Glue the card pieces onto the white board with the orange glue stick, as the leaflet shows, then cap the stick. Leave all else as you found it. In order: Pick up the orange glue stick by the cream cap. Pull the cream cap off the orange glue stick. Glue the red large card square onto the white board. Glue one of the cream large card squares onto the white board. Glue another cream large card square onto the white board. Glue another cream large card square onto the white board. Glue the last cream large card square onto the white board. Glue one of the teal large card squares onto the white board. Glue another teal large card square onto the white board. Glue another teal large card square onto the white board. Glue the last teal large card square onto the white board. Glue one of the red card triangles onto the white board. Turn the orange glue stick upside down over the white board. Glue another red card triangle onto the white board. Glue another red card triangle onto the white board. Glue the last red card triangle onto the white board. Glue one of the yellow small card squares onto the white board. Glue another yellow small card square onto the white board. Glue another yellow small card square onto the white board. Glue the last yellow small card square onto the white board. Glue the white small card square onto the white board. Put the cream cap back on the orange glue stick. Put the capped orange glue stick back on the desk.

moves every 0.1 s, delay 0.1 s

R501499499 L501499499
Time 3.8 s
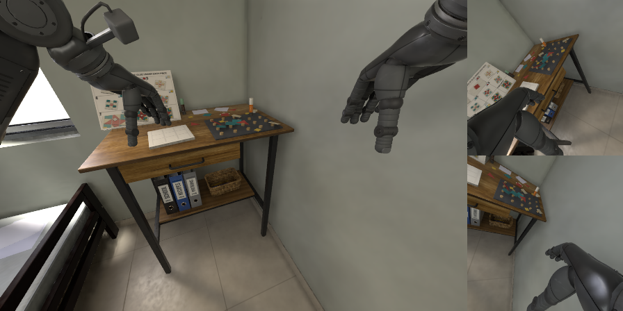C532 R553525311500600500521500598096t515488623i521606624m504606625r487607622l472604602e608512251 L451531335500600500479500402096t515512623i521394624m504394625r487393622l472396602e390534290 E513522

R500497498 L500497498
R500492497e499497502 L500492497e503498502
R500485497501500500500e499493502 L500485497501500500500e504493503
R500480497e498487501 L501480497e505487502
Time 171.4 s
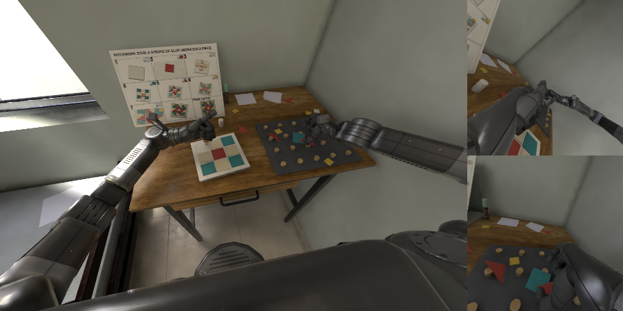C552 R570609366464589528522479595034t515513610i515581611m507544574r490540566l479539560e632556269 L486593345583497445445514417000t554400578i523453556m506463555r488465550l472461563e407601278 E490552

hold
hold
R496510500
R492521502
R491523503 L498499499
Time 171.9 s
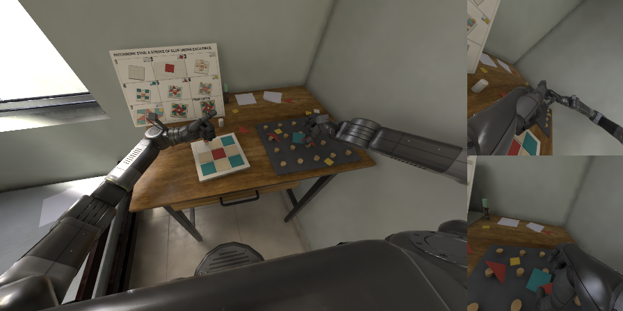C552 R569610366464589528522478595034t515513610i515581611m507544574r490540566l479539560e632557270 L486593345583497445445514417000t554400578i523453556m506463555r488465550l472461563e407601279 E490552

R493516504
R495509502
R497505500
hold
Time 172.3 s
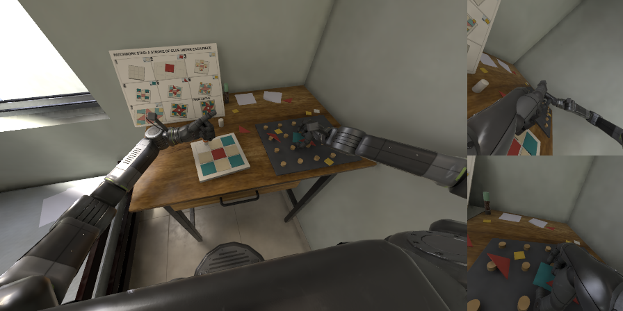C552 R566618367464589528522479595034t515513610i515581611m507544574r490540566l479539560e630563273 L486593345583497445445514417000t554400578i523453556m506463555r488465550l472461563e407601278 E490552

R499502500t501502497i501497496
R498503501t501504497i501495496
R498504501t501505497
R498502501t500505499i500496499 L498504499
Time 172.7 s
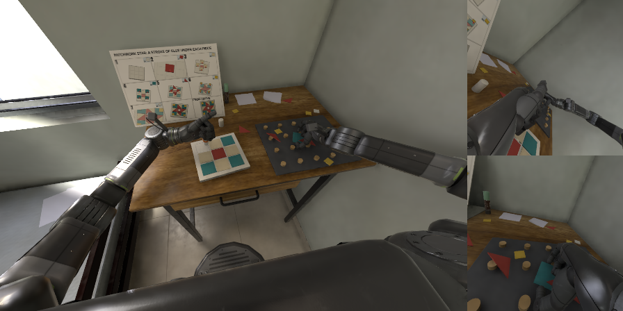C552 R566619368464589528522479595030t516515607i516578608m507544574r490540566l479539560e630563274 L486593345583497445445514417000t554400578i523453556m506463555r488465550l472461563e407601279 E490552

Rt500505500i501495500 L496508498
Rt499502500i500497500r500500499 L496509499
R499500500t500504500i501495499m500500497r500500497l500500497 L497505500
R499497500t499504499l501500497 L496502499
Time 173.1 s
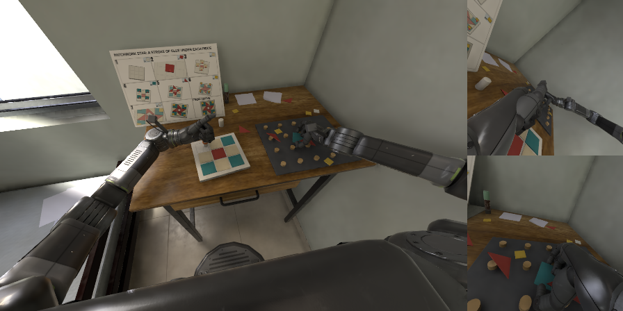C552 R566619368464589528522479595028t517517607i516577608m507544574r490540566l479539560e630564274 L485595345583497445445514417000t554400578i523453556m506463555r488465550l472461563e407602278 E490552

R498493500t500505499m500500497r500500497 L492501497
R497489500m500500497r500500497l501501497 L489500496
R495488500e499496503 L488500496
R490491501m500500497r500500497e498499506 L488500496
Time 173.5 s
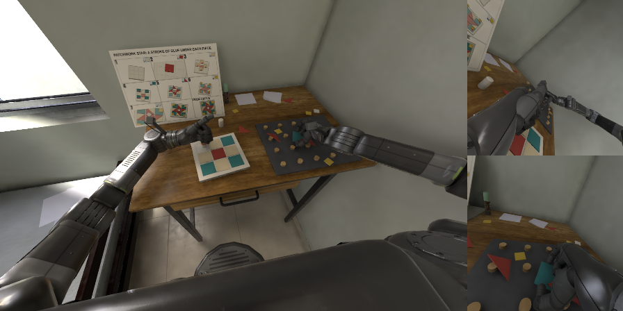C552 R565616368464589528522478595028t517518607i516577608m507544570r490540562l479540556e629563274 L482596344583497444445514417000t554400578i523453556m506463555r488465550l472461563e405602276 E490552

R484493503m500500497r500501497l500500498 L489500496
R478493504 L490500496
R476492505m500500497l500501498 L490500496
R483494503 L493500497
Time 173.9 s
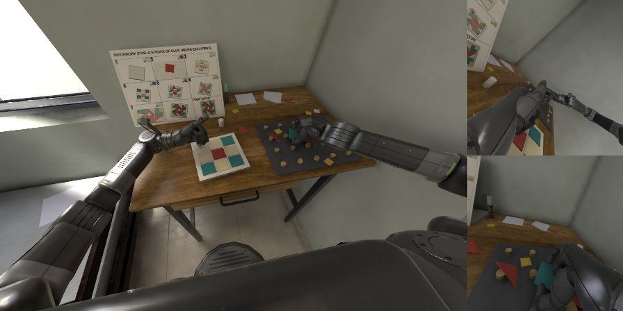C552 R560614369464589528522478595028t517518607i516577608m507544567r490541559l479540553e628565277 L479596343583497444445514417000t554400578i523453556m506463555r488465550l472461563e404602275 E490552

R492496500m500501498r499501499l500501499
hold
hold
hold
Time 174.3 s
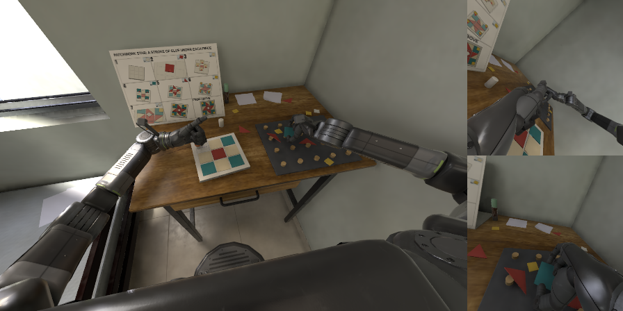C552 R556613370464589528522479595028t517518607i516577608m507545564r490542558l479541552e626567280 L477596342583497444445514418000t554400578i523453556m506463555r488465550l472461563e403602275 E490552

R489491499499498499500 L497494498
R477485498498495499500 L495488497499500500500
R462483496496492498500 L489483492497500504500e480487495
R454486495495490498500 L482483485495500510500e468480490
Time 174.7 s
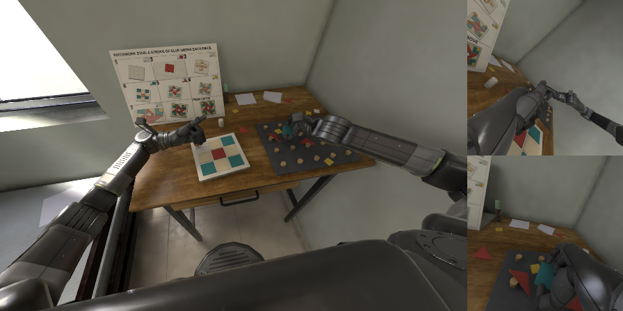C552 R552610370464590526519480596028t517518607i516577608m507545564r490542558l478541552e625568282 L477594342583497444445514417000t554400578i523453556m506463554r488465550l472461563e402602274 E490552

R448489494496489498500 L471486476494500514500
R447493494496490499500 L462492468493500516500
R447495493496491499500 L457497464493501516500
R447495494497492499500e468511532 L458499464493501515500
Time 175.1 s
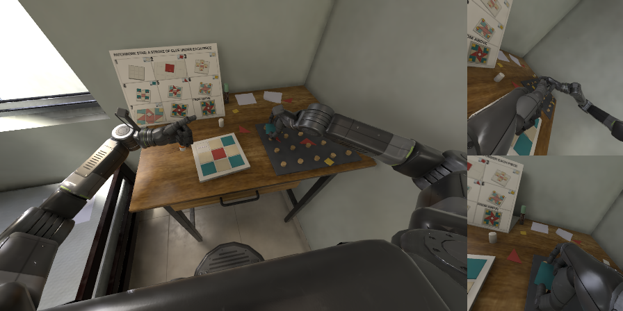C552 R533606368463592515505485599028t517518607i516577608m507545564r490542558l478541552e617573293 L467589333583506444444497417000t554400578i523453556m506463555r488465550l472461563e387593266 E490552

R447497494497492499500e466509531 L463499468494501512500r499498497
R447498495497492500500e464508529 L470498474496501509500
R447499494497492500500e461508527 L482498484
R448500494497492500500e461507524
